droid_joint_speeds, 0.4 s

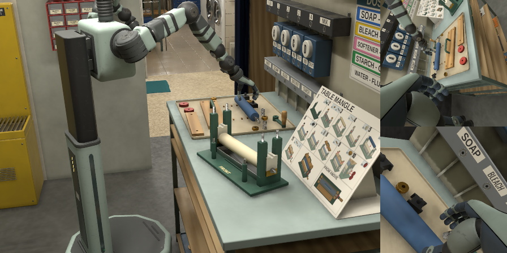R joints 115 -11 -4 84 10 2 27, 623 -200 936, 1 0 -100, 94 -33 1, 53, tips 13 7 105, 17 72 105, 3 72 105, -11 72 102. L joints 156 6 -57 134 -61 -24 -98, 348 314 1108, 19 10 -98, -41 91 2, 40, tips 12 -13 105, 18 -66 105, 3 -66 106, -11 -66 102. Torso joints 816. Base. Camera -569 -1811 1605, 45 81 -38, 87 -49 -3

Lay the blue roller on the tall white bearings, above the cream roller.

[-0.29, 0.00, -0.01, -0.21, 0.05, 0.08, 0.03, 0.35, 0.000, 0.000, 0.000, 0.000, 0.000, 0.000, 0.000, 0.000, 0.000, 0.000, 0.000, 0.000, 0.00, 0.00, 0.00, 0.00, 0.00, 0.00, 0.00, 0.49, 0.000, 0.000, 0.000, 0.000, 0.000, 0.000, 0.000, 0.000, 0.000, 0.000, 0.000, 0.000, 0.000, 0.000, 0.000, 0.000]
